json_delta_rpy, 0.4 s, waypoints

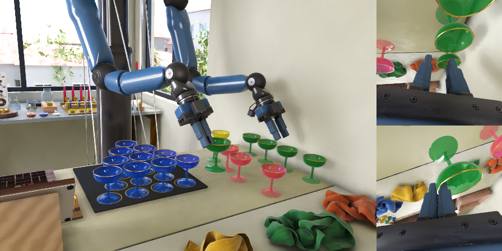R 657 -27 826, 59 12 -80, 7 98 19, 6. L 621 350 791, 59 7 -81, 14 97 19, 28. Base. Camera 1281 -541 1070, -79 56 -24, 57 82 4

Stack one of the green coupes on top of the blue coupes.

{"right": {"position": {"x": -68.6, "y": -126.3, "z": 32.3}, "rotation": {"roll": 0.0, "pitch": 0.0, "yaw": -1.0}, "grip": 0.00}, "left": {"position": {"x": -0.1, "y": 0.1, "z": 0.0}}, "base": {"forward": -0.1, "left": -0.1, "turn_left": 0.0}}
